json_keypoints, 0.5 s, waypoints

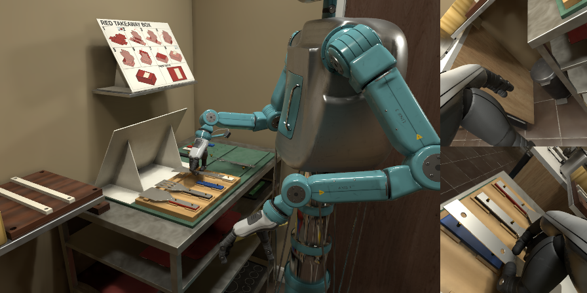R 419 -133 927, -1 -1 -100, 50 87 -1, 6, tips 18 31 106, 18 61 107, 6 44 68. L 270 330 904, 0 0 -100, -100 0 0, 96, tips 15 12 123, 21 -106 124, 4 -106 125. Base. Camera 347 1008 1432, -1 -95 -32, -100 1 0
{"right": {"points": [419.6, -132.4, 1047.1, 412.2, -144.5, 927.2, 425.3, -121.7, 927.0], "thumb": [17.6, 31.0, 105.8], "index": [18.0, 61.0, 107.5], "middle": [6.4, 43.7, 67.6]}, "left": {"points": [270.1, 330.2, 1024.1, 212.0, 330.2, 904.1, 328.0, 330.2, 904.1], "thumb": [15.2, 12.0, 123.1], "index": [21.2, -105.6, 124.2], "middle": [4.1, -106.2, 125.3]}, "base": [0.0, 0.0, 0.000]}

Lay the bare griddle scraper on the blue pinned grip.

{"right": {"points": [422.4, -126.1, 1041.1, 417.0, -136.3, 921.1, 428.8, -115.8, 921.2], "thumb": [17.6, 32.0, 104.7], "index": [18.1, 57.9, 106.1], "middle": [6.5, 43.7, 67.7]}, "left": {"points": [269.7, 330.0, 1024.2, 211.8, 330.1, 904.1, 327.8, 330.1, 904.2]}, "base": [-0.3, -0.6, -0.001]}
